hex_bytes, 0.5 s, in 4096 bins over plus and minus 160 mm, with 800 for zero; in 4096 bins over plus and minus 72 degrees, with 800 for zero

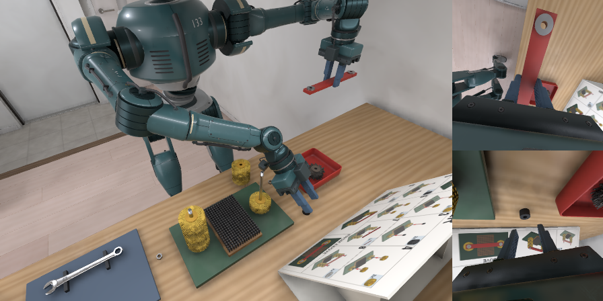R 194 521 368, 55 75 -37, 55 2 84, 40. L 321 344 706, 0 100 1, 53 1 -85, 28. Base. Camera 571, -4 66 75, 100 6 0

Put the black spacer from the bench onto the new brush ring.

90681690A800800800A1C800800800800800800FF2800800800
